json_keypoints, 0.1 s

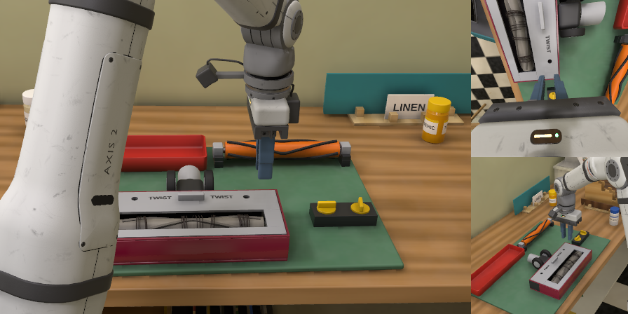R 541 -80 111, 1 -1 -100, 93 37 1, 18. Base. Camera -309 -279 587, 85 24 -47, 29 -96 3
{"arm": {"points": [539.9, -78.8, 230.7, 523.5, -86.7, 110.6, 558.8, -72.6, 110.8]}, "base": [0.0, 0.0, 0.000]}

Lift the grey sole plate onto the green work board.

{"arm": {"points": [516.9, -25.3, 230.4, 500.1, -32.7, 110.3, 535.4, -18.7, 110.5]}, "base": [0.2, 0.0, 0.000]}
